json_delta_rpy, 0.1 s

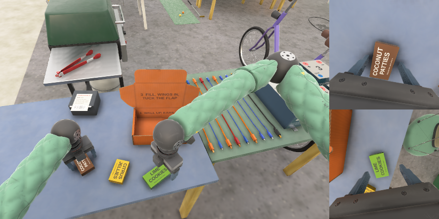R 579 44 107, 0 0 -100, -100 -8 0, 84. L 817 286 18, 0 0 -100, 9 -100 0, 83. Base. Camera 351 241 759, 53 -41 -75, -57 -82 5

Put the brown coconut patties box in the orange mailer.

{"left": {"position": {"x": -0.1, "y": -0.1, "z": -0.5}, "rotation": {"roll": 0.0, "pitch": -0.2, "yaw": 0.0}, "grip": 0.47}}
